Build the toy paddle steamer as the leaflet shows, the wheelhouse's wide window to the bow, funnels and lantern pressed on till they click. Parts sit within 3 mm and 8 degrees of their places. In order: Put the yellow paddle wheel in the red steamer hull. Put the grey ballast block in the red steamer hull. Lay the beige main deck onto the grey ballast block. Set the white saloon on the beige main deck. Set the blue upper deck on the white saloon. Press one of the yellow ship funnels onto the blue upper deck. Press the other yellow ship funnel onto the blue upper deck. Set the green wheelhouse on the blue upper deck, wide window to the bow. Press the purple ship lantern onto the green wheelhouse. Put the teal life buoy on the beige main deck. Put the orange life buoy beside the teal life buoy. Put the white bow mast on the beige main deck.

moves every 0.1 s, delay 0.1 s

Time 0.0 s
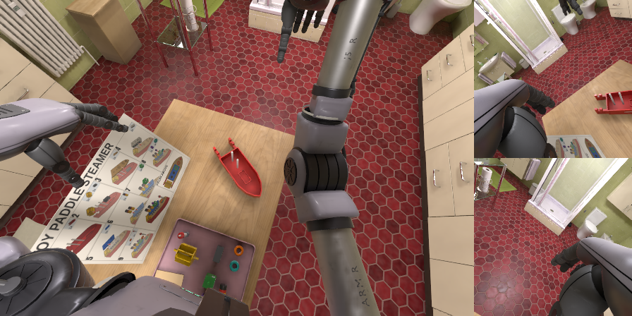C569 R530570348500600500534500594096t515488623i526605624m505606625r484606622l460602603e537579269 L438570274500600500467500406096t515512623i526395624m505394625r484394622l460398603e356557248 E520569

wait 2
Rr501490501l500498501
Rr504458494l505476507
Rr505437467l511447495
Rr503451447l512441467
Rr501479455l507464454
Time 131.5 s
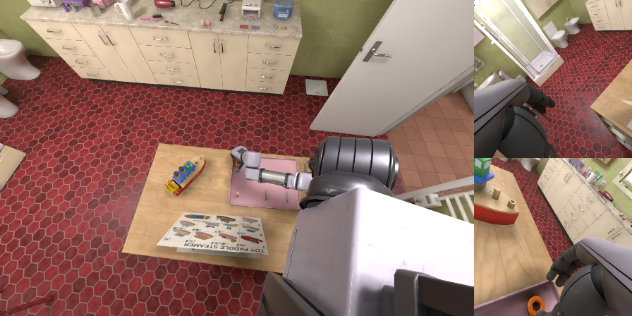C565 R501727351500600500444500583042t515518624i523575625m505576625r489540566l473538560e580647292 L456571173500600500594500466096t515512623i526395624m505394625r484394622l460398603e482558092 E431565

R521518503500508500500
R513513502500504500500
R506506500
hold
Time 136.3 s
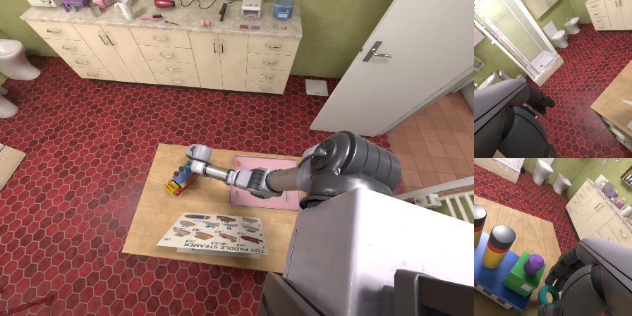C565 R437723349501600500422501563025t515527624i522566625m505567625r488543556l472540551e522649294 L457571173500600500594500466096t515512623i526395624m505394625r484394622l460398603e482558092 E431565

R500501499501500500500
R500503499
R500505498501500500500
R500506499502500500500
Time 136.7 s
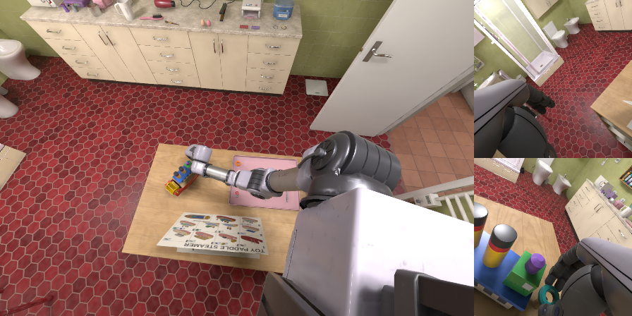C565 R438723349501600501422500563025t515527624i522566625m505567625r488543556l472540551e522649294 L457571173500600500594500466096t515512623i526395624m505394625r484394622l460398603e482558092 E431565

R500509499
R500511499
R500513500
R500513500
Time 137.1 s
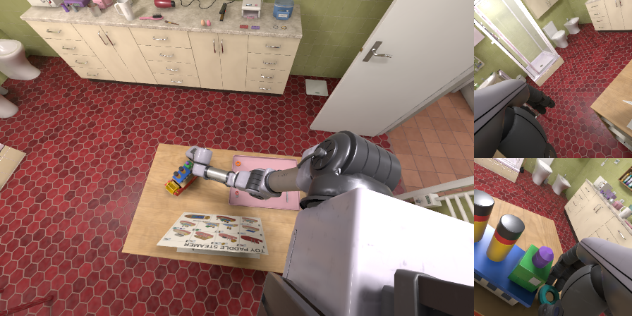C565 R438727349501600502422499563025t515527624i522566625m505567625r488543556l472540551e520648293 L457571173500600500594500466096t515512623i526395624m505394625r484394622l460398603e482558092 E431565

R500510500
R500506500
hold
hold
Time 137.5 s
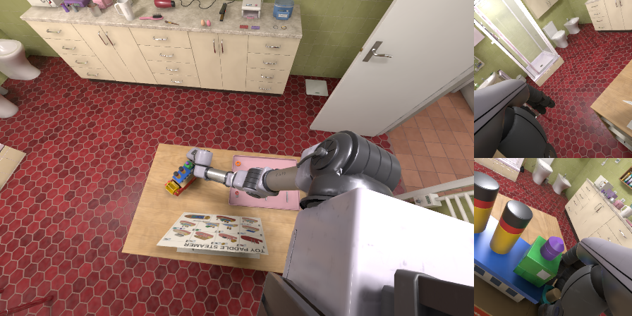C565 R437731349501600502422499563025t515527624i522566625m505567625r488543556l472540551e518647294 L457571173500600500594500466096t515512623i526395624m505394625r484394622l460398603e482558092 E431565

Rt504528490i499486496m500486494
R501501500t501510498i500495499m500495499
Rt500499500i500501500m500501500
hold
R501501499i500501500
Rt500499500i500501500m500501500
Rt500498500i500503500m500503500
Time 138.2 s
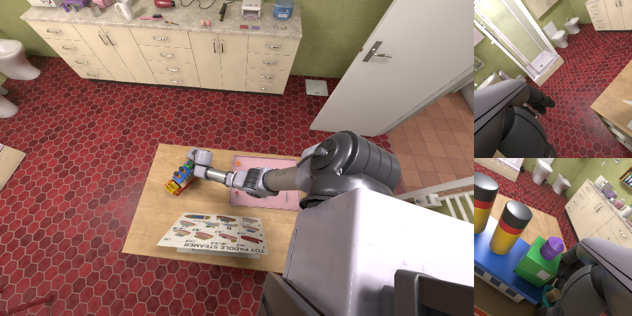C565 R438730349501600502422499563029t514524624i522568625m505569625r488543556l472540551e518647294 L457571173500600500594500466096t515512623i526395624m505394625r484394622l460398603e482558092 E431565

R500500500t500493500i501507500m500507500r500499503l500499502
R501497500t501489500i501512500m500510500r500497506l501498505
R502492500500501500500t501489500i501512500m500506500r500497506l501497506
R508484500500504500500t500496500i500504500m500502500r500498506l500499505
R515479501500509500500t500501500i500499500r500500504l500500504
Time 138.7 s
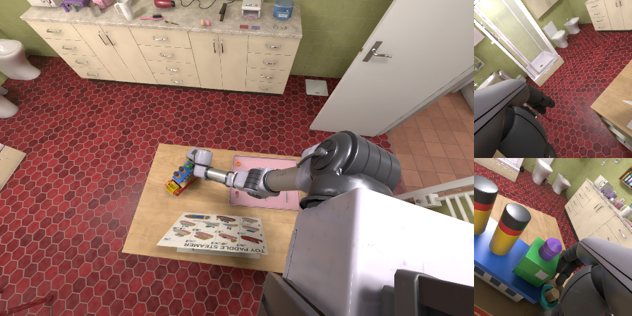C565 R438729349501600502422499563050t515514624i523580625m505578625r489541561l473538555e519648294 L457571173500600500594500466096t515512623i526395624m505394625r484394622l460398603e482558092 E431565

R527479501500515500500i500497500r500500503
R536483502500520500500r500500502
R544492502500524500500
R548502503500527500500
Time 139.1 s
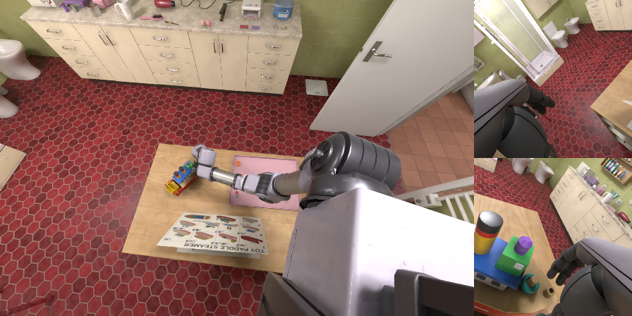C565 R448721349501600502436499577048t515515624i523578625m505578625r489540565l473538559e531652290 L457571173500600500594500466096t515512623i526395624m505394625r484394622l460398603e482558092 E431565

R550508503500528500500
R551511503500528501500
R551512503500528501500
R551514503500528500500
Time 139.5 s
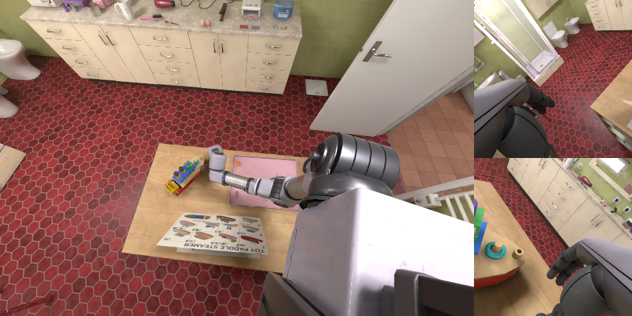C565 R468723351500600501470499595048t515515624i523578625m505578625r489540566l473538559e544653287 L457571173500600500594500466096t515512623i526395624m505394625r484394622l460398603e482558092 E431565

R549514503500527500500
R548516503500527500500
R542518502499524500500
R533518502499519500500
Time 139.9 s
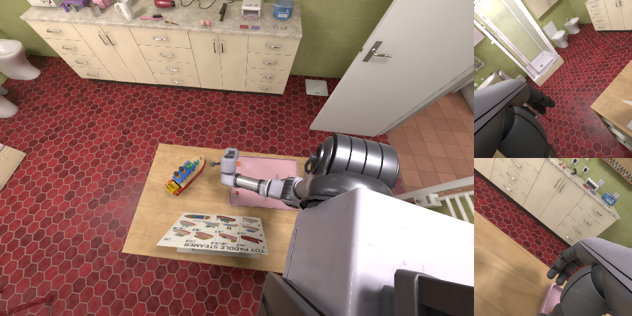C565 R489729352500600501510499599048t515515624i523578625m505578625r489540566l473538559e553653287 L457571173500600500594500466096t515512623i526395624m505394625r484394622l460398603e482558092 E431565

R522515501500512499500
R514511500500507499500
R505506500
R501502501500501500500
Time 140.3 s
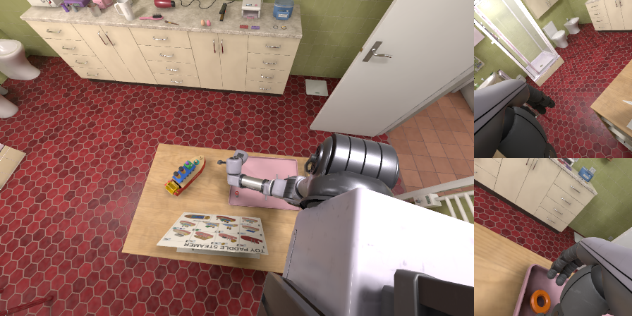C565 R500735353500600500530500595048t515515624i523578625m505578625r489540566l473538559e555653288 L457571173500600500594500466096t515512623i526395624m505394625r484394622l460398603e482558092 E431565

hold
R500500500
hold
R500502500
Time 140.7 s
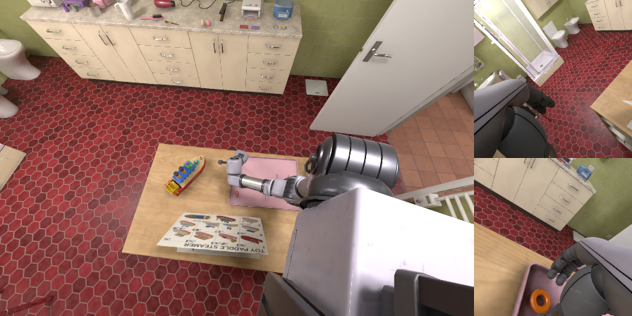C565 R500735353500600500531500595048t515515624i523578625m505578625r489540566l473538559e555653288 L457571173500600500594500466096t515512623i526395624m505394625r484394622l460398603e482558092 E431565

R499505500
R498509500
R499512500
R499511500
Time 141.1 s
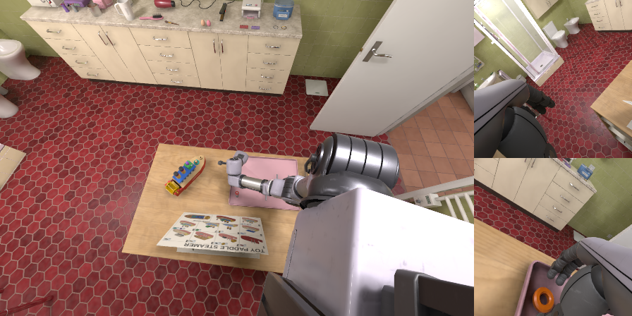C565 R500738353500600500531500595048t515515624i523578625m505578625r489540566l473538559e553653288 L457571173500600500594500466096t515512623i526395624m505394625r484394622l460398603e482558092 E431565

R500508500
hold
hold
hold
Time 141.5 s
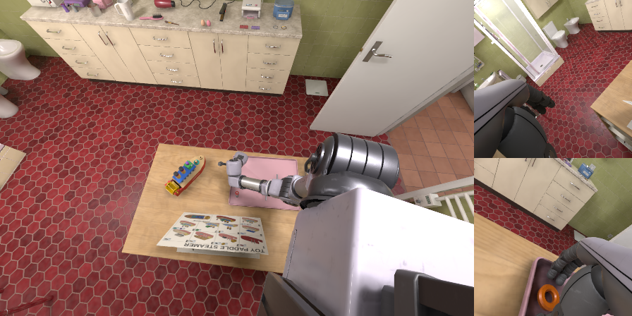C565 R499741353500600500531500595048t515515624i523578625m505578625r489540566l473538559e551653288 L457571173500600500594500466096t515512623i526395624m505394625r484394622l460398603e482558092 E431565

hold
Rt500502500i500498500m500499500
Rt500505500i500495500m500495500
hold
Ri500495500m500495500
R500501500t500504500i500495500m500495500
Rt500504500i500495500m500495500
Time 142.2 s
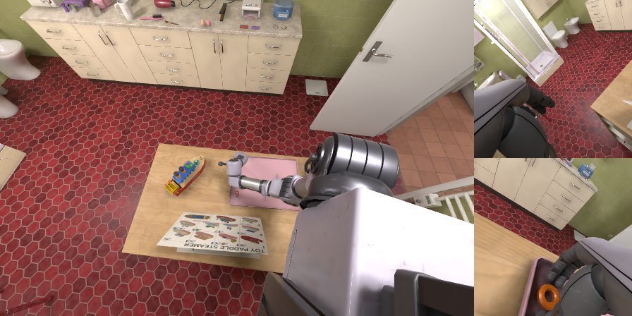C565 R500741353500600500531500595040t515518624i523573625m505573625r489540566l473538559e551653288 L457571173500600500594500466096t515512623i526395624m505394625r484394622l460398603e482558092 E431565

Rt500504500i500495500m500495500
Rt500505500i500495500m500495500
R500501500500501499500t500505500i499495500m500495500
Rt500506500i499494500m500495500
